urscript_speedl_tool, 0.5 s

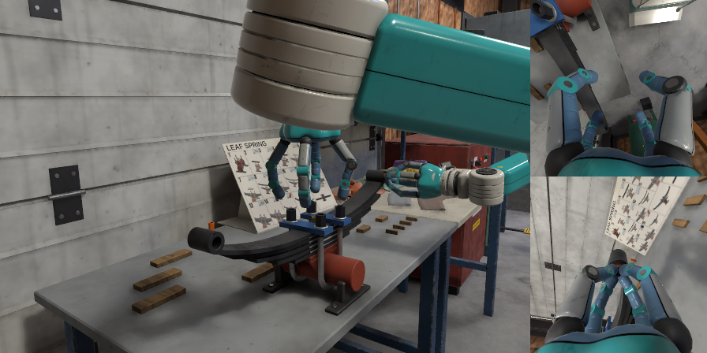R 310 188 999, -78 0 63, -28 89 -36, 7, tips 0 -11 124, 10 0 123, 0 10 123, -10 0 123. L 63 126 578, 1 100 0, 97 -1 -26, 77, tips 0 45 123, 45 0 123, 0 -45 123, -45 0 123. Base. Camera 381, 0 17 98, 100 3 0

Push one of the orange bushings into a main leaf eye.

speedl(in_tool([0.000, 0.002, 0.009, 0.00, 0.00, 0.00]), a=5) # right
rq_move(240) # right
set_thumb([0.000, 0.000, 0.000]) # right
set_index([0.000, 0.000, 0.000]) # right
set_middle([0.000, 0.000, 0.000]) # right
set_ring([0.000, 0.000, 0.000]) # right
speedl(in_tool([0.000, 0.000, 0.000, 0.00, 0.00, 0.00]), a=5) # left
rq_move(100) # left
set_thumb([0.000, 0.000, 0.000]) # left
set_index([0.000, 0.000, 0.000]) # left
set_middle([0.000, 0.000, 0.000]) # left
set_ring([0.000, 0.000, 0.000]) # left
set_base([0.000, 0.000, 0.000])
